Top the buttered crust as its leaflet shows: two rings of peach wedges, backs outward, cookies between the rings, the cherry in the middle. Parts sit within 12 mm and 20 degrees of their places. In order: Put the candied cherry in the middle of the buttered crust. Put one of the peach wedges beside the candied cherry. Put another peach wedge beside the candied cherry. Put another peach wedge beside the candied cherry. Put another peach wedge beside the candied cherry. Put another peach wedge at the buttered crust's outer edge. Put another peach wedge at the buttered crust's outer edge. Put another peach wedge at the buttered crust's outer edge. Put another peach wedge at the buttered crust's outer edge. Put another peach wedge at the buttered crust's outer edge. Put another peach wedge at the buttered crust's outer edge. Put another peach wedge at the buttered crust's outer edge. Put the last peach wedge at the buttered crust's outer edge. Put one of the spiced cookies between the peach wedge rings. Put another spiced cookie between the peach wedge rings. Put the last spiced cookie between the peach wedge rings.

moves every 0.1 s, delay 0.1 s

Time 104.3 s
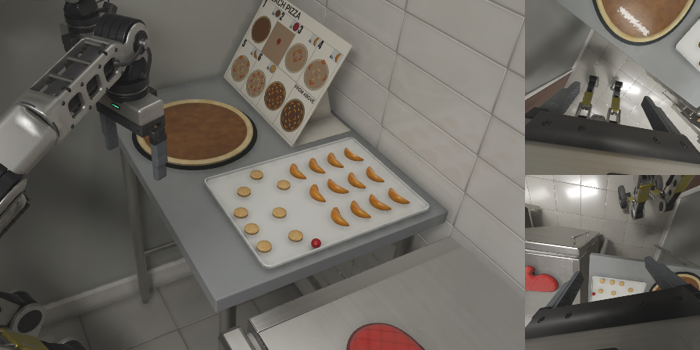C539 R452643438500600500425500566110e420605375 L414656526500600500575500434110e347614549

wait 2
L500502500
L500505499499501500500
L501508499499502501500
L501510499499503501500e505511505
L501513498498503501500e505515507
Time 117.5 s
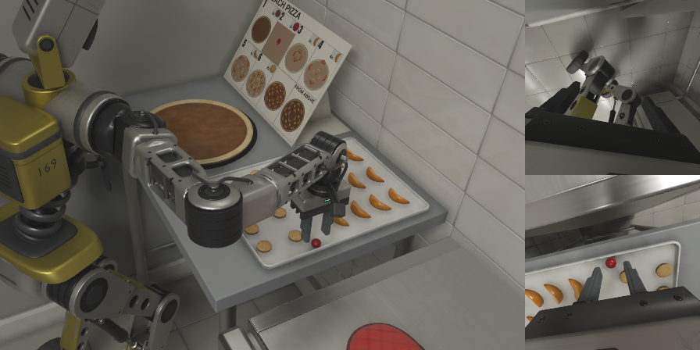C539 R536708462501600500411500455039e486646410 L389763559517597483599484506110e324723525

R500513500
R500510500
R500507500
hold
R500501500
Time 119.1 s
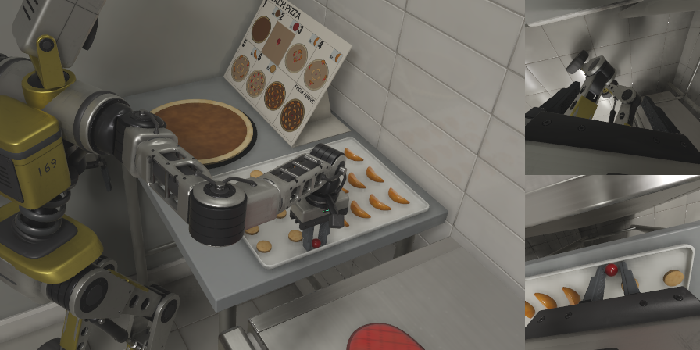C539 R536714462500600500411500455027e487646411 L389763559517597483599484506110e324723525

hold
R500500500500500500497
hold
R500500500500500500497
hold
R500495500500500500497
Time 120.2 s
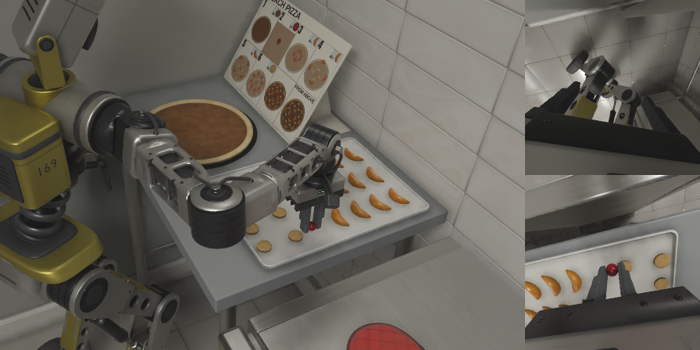C539 R532704468501600500411501455020e487647411 L389763559517597483599484506110e324723525

R464498554
R463500556
R462500556
R462500556
R462500556
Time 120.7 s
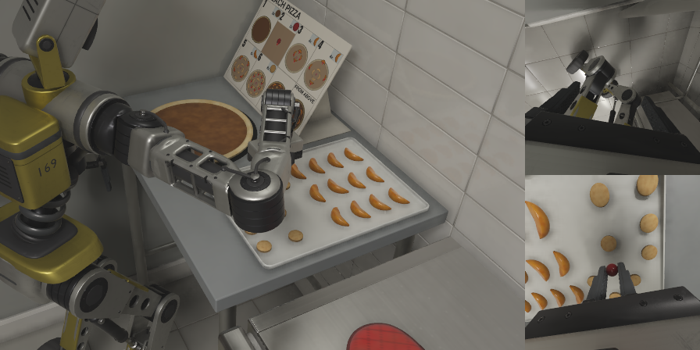C539 R512702498501600500411500454020e503650424 L389763559517597483599484506110e324723525

R462501556
R462501555e530519571
R463500556e522514575
R463499556
R462500556
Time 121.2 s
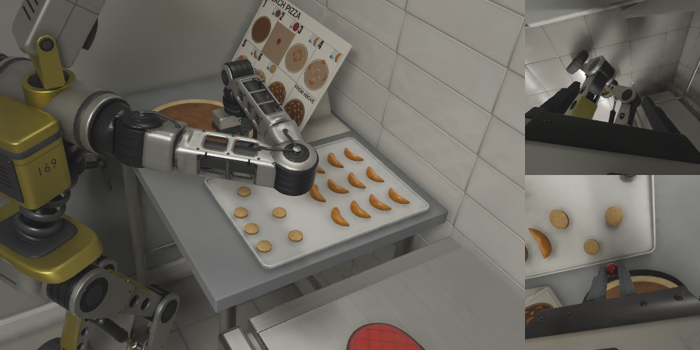C539 R494702525501600500411500455020e521660459 L389763559517597483599484506110e324723525

R462501556
R461500556e489498570
R462502554e484490563
R465506552e478493558
R472512542
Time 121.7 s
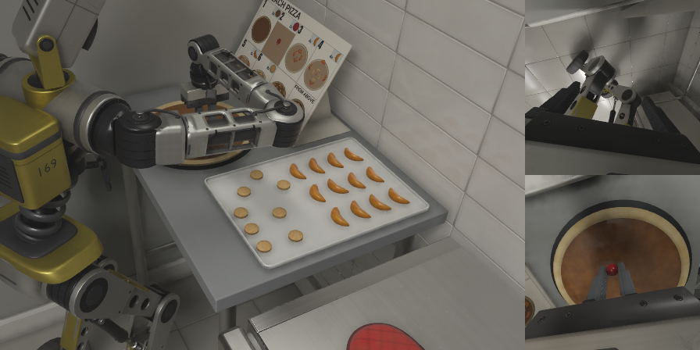C539 R471703558501600499411500455020e517662500 L389763559516597483599484506110e324723525

R482519528
R491521514
R497516505
R500509501
R500504500
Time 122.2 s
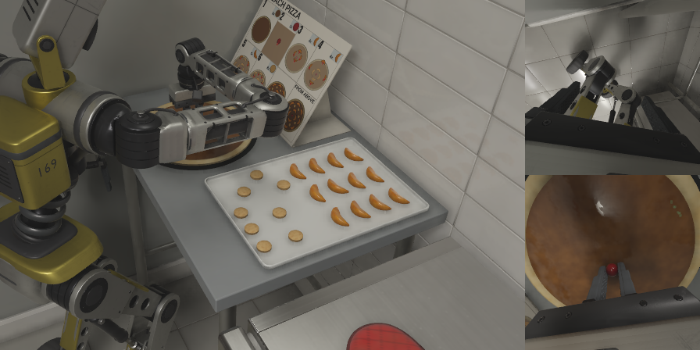C539 R464712568500600500411500455020e510665513 L389763559517597483599484506110e324724525

hold
hold
R500500500500500500521
hold
hold
hold
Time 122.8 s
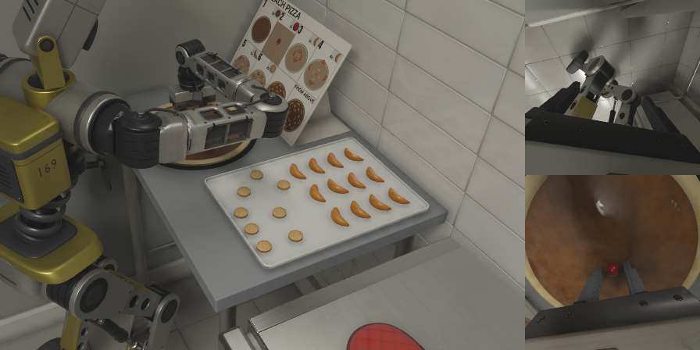C539 R464712568500600500411500455039e510665513 L389763559517597483599484506110e324724525

R500499500
R500491500
R502481499
R512474492
R526474483
R539483474500501500500
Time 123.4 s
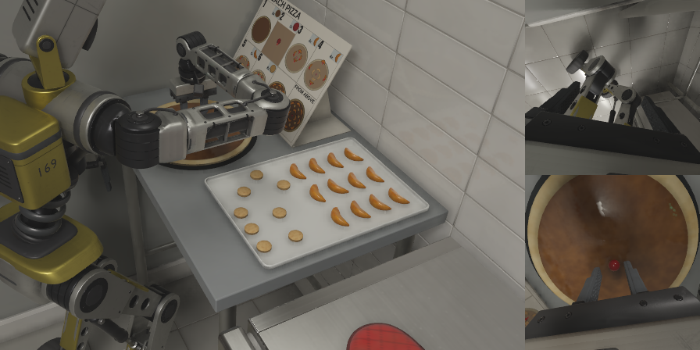C539 R465707568500600500411500455041e511662512 L389763559517597483599484506110e324724525

R547493468500502500500
R551499465
R552500464500501500500e514498443
R552500465499501500500e509496446
R552500465499502500500e504496450
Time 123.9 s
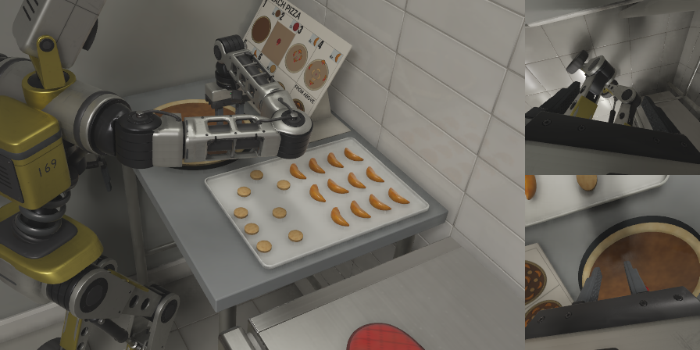C539 R491701550500600501410500457041e521660486 L389763559517597483599484506110e324723525

R552500465e501497450
R552500465e497497456
R549502467500502500500e495498461
R544506470e494498467
R533512478e495500477
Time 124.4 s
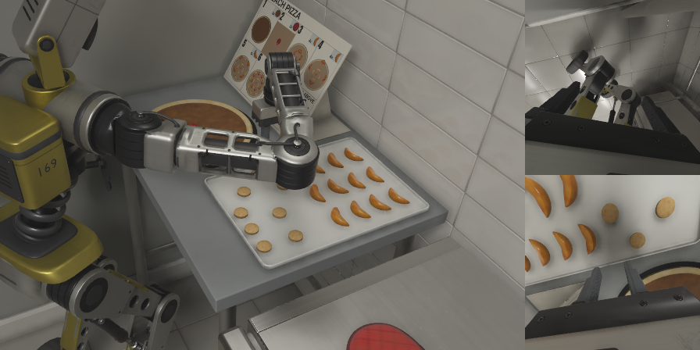C539 R519701531499600500409500459041e521658460 L389763559517597483599484506110e324723525

R521515486
R510514494499501499500
R503510498
hold
R500501500
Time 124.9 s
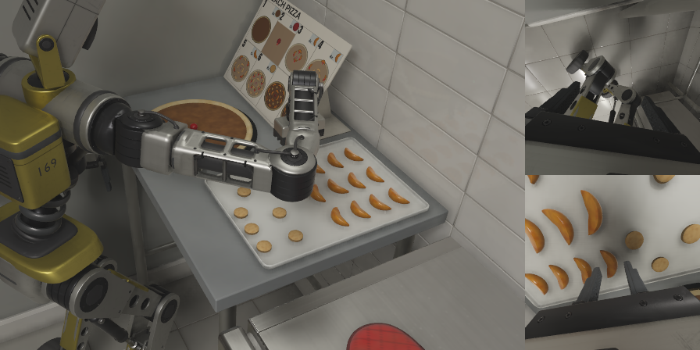C539 R529707524500600500408500460041e519659453 L389763559517597483599484506110e324723525

hold
hold
R500506502
R500512502
R500514501
R500513501
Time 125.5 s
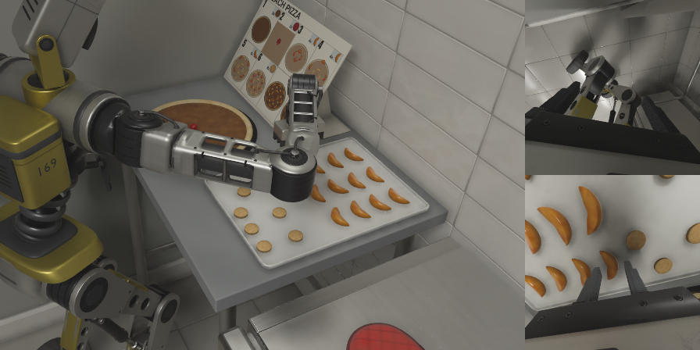C539 R529710525500600500408500460041e519660454 L389763559517597483599484506110e324723525

R500510500
R500507500
R500504500
hold
hold
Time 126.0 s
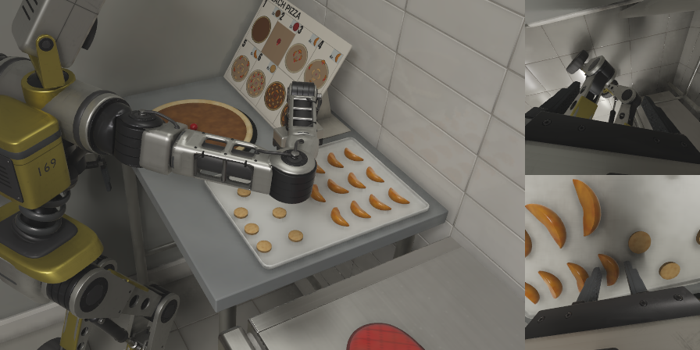C539 R530714525500600500408500460041e519660454 L389763559517597483599484506110e324723525

R500501500
R500499500
R500498500
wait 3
R500500500501501500478
hold
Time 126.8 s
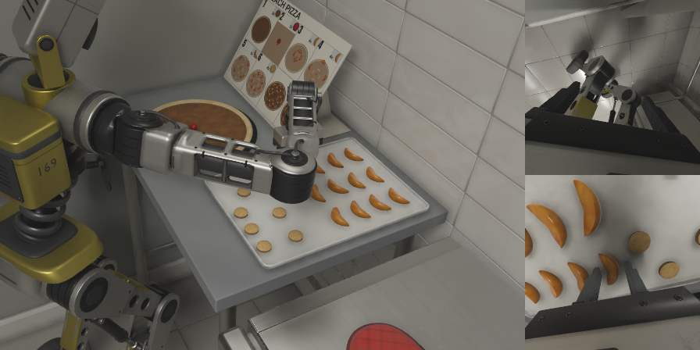C539 R530714525500600500408500460041e519660454 L389763559517597483599484506110e324723525

R500500500500500500500
hold
R500495500
R500485500
R492477506500505500500
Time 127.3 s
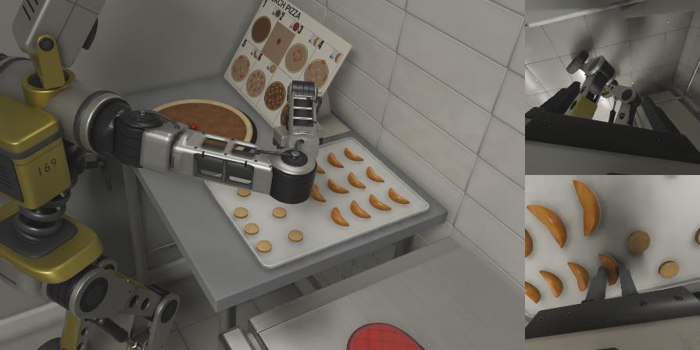C539 R530713525500600500408500461022e519660453 L389763559517597483599484506110e324723525

R479473516500513500500
R464478528500521500500
R452489537499529500500e507500540
R445497542500533500500e505500549
R444500544500534501500
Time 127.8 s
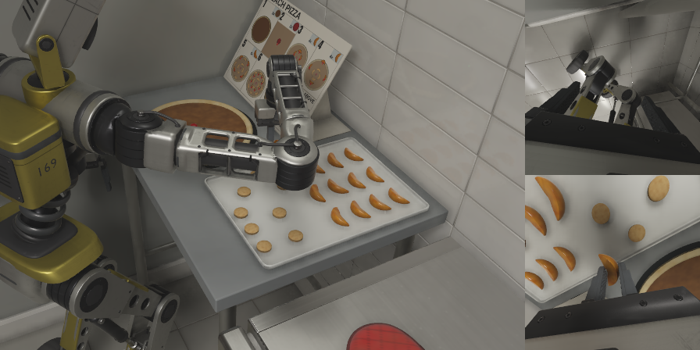C539 R518702534501600500401501484022e521659465 L389763559517597483599484506110e324723525

R444501543500535501500
R444500543501535500500
R444500543501534500500
R444500543501534501500
R445502543501534501500e474499556
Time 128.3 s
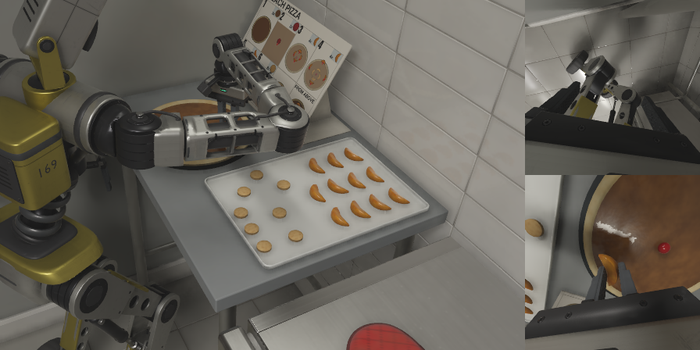C539 R484702559501600500414501551022e518661497 L389763559517597483599484506110e324724525

R447505541501533500500
R457511534501527500500
R471520522501519500500
R485521512501510501500
R495517505500504501500
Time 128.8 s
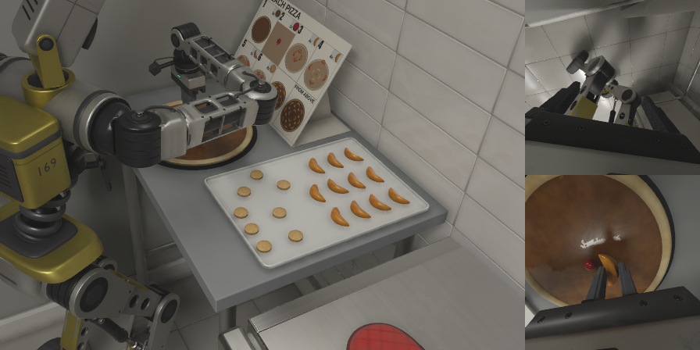C539 R459707578501600500451501587022e503663522 L389763559516597483599484506110e324723525

R500510501
R501504500
hold
hold
R500500500500500500518
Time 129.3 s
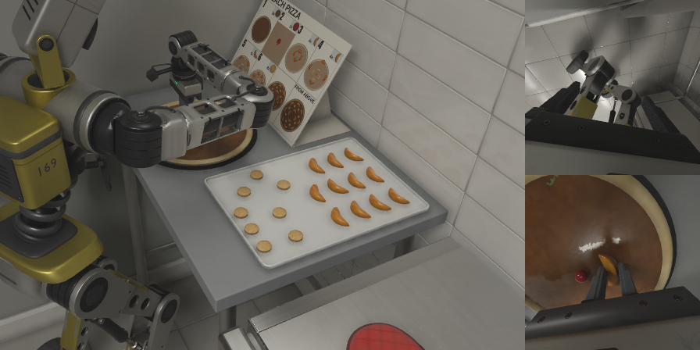C539 R458712580500600500454500589022e502665523 L389763559517597483599484506110e324723525

hold
hold
hold
R500498500
R500490500
R502481498500501500500
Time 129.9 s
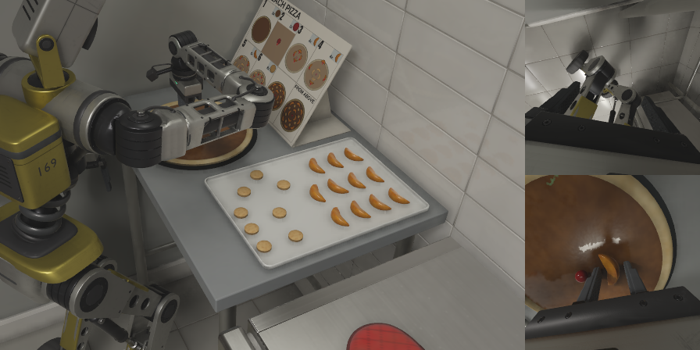C539 R458712580500600500454500589040e502665523 L389763559517597483599484506110e324723525

R512475489500507500500
R524475478500515500500
R537484466500523500500e529482462
R544493459500528500500e533483448
R547498456500530500500
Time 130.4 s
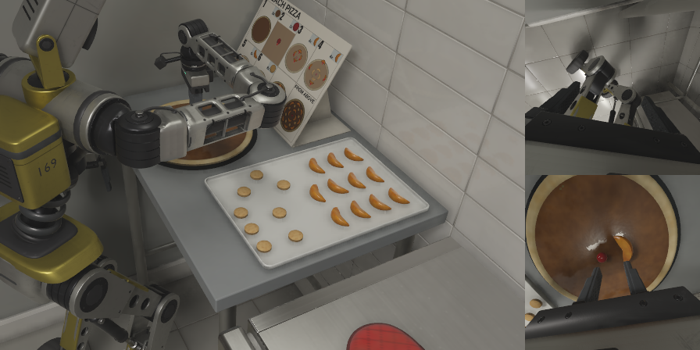C539 R468701571500600500474500596040e510659514 L389763559517597483599484506110e324724525

R548500455500530500500
R548501455499530500500
R548500455499530500500
R548501455499530500500
R548500456500530500500
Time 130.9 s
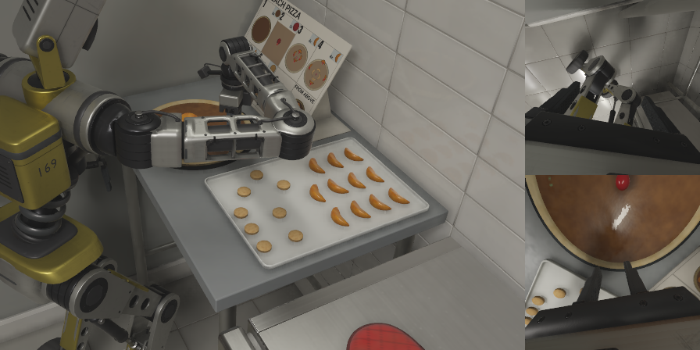C539 R494700547500600501530499595040e522658481 L389763559517597483599484506110e324724525

R547500456500530500500
R547500456499530500500
R548500456499530500500
R548501456500529500500
R545503458500528499500
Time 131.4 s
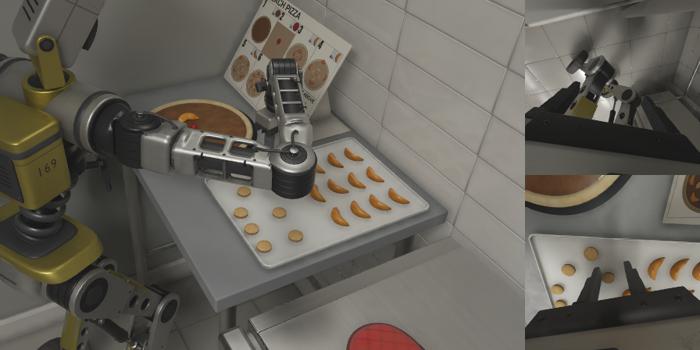C539 R517700525500600500573500568040e519657451 L389763559517597483599484506110e324724525

R541505462499526499500
R531511471499520500500
R520516482500512500500
R509515492500505499500
R503509497500502499500
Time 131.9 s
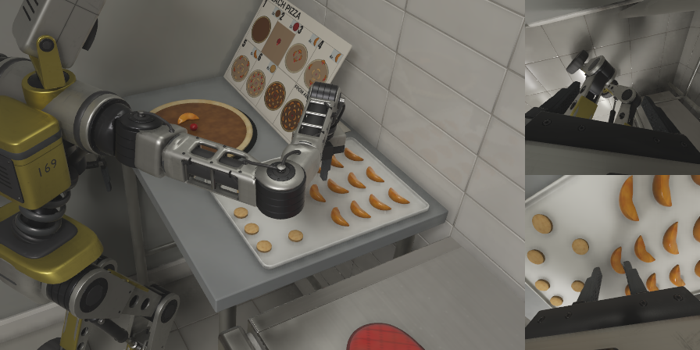C539 R538704505500600500596500529040e513656438 L389763559517597483599484506110e324724525

R500505500
hold
hold
hold
R501508501
